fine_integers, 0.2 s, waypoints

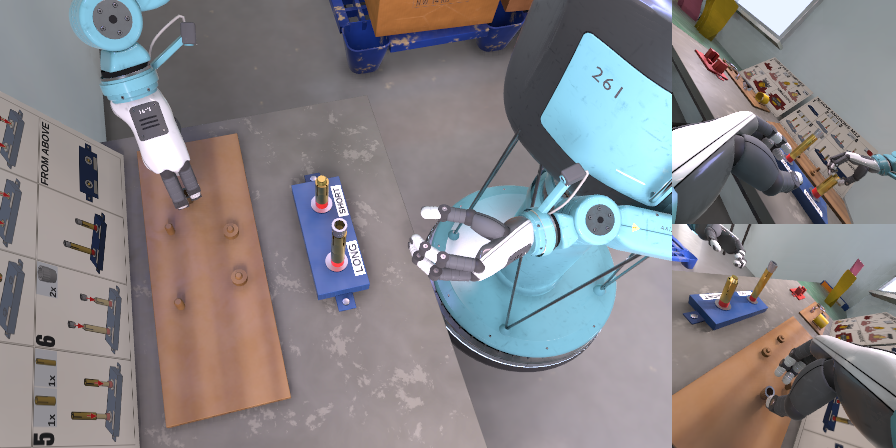R 592 -354 58, -1 1 -100, 35 94 0, 29, tips 15 25 124, 24 69 126, 6 68 126. L 402 -84 63, 43 -90 0, -90 -43 0, 31, tips 15 -24 125, 21 -70 125, 4 -70 125. Base. Camera 722 67 720, -32 -32 -89, -74 68 3
59206,-35430,5789,-5640,-30830,-83,2852,1453,2486,12429,2407,6855,12556,612,6821,12556,40192,-8443,6327,15269,-9654,15281,3066,1494,-2414,12462,2094,-6950,12534,380,-7010,12534,0,0,0

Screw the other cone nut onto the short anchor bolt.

59197,-35540,5389,-5697,-30859,12,2851,1468,2481,12427,2405,6861,12554,609,6827,12552,39930,-8584,6257,15243,-9654,15276,3039,1510,-2402,12461,2091,-6956,12532,385,-6952,12545,4,-13,-1
